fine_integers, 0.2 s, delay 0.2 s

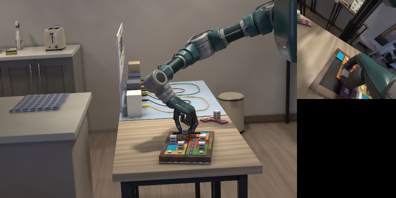R 458 -37 54, -1 1 -100, -98 20 1, 17, tips 16 29 125, 24 61 126, 7 61 125, -10 43 56, -22 41 51. Base. Camera 599 1691 604, 0 -97 -24, -100 2 -5
45767,-3702,5386,-19897,24311,235,1745,1553,2880,12459,2404,6101,12570,672,6148,12539,-1041,4252,5586,-2181,4132,5096,0,0,0

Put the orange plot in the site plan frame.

45752,-3699,5046,-19794,24398,255,301,1713,4157,12149,2283,5406,12360,623,5623,12333,-1064,4280,5556,-2137,4129,5090,0,2,0
